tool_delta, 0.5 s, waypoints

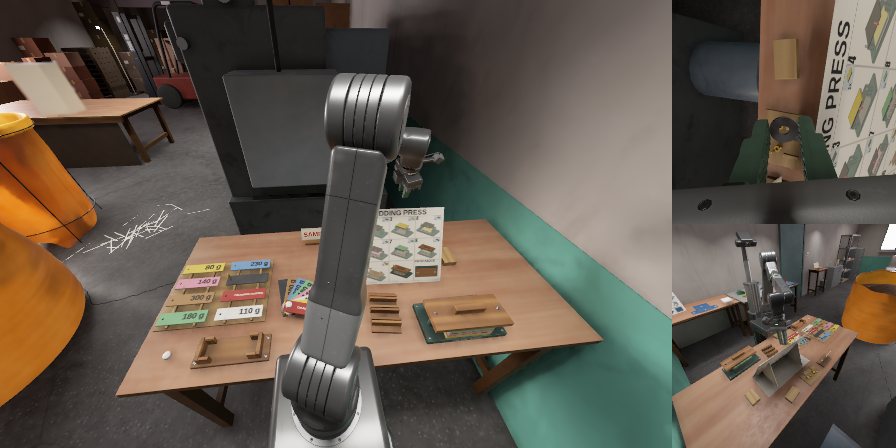R 246 431 703, 12 92 37, 24 34 -91, 23. Base. Camera 763, 0 64 77, 100 0 0

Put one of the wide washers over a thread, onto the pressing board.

R519642491492506564496 B500500500
